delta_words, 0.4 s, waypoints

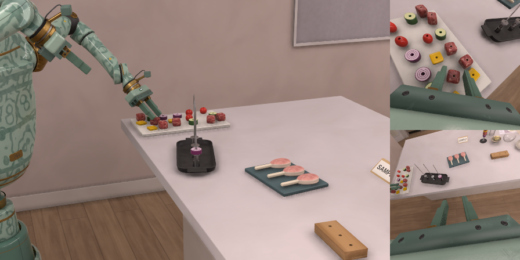R -293 343 1559, 66 70 27, 38 -1 -92, 34. L -160 679 2236, 64 70 -30, -43 1 -90, 39. Base. Camera 734, 0 32 95, 100 1 0

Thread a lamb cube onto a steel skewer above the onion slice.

R right 0 L left 1 down 19 away 1
